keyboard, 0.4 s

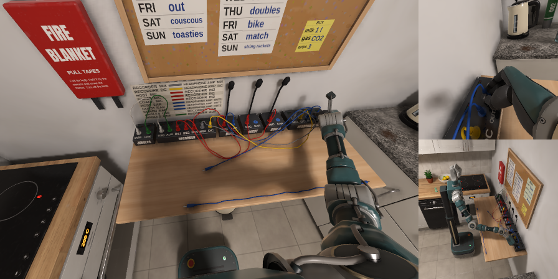R 559 539 594, -8 65 76, 99 -2 12, 0, tips 16 35 124, 16 56 125, 7 45 63, -10 42 56, -22 41 51. Base. Head -7 52. Camera 1527, 0 78 62, 100 0 0

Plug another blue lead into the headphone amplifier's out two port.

> a1 f3
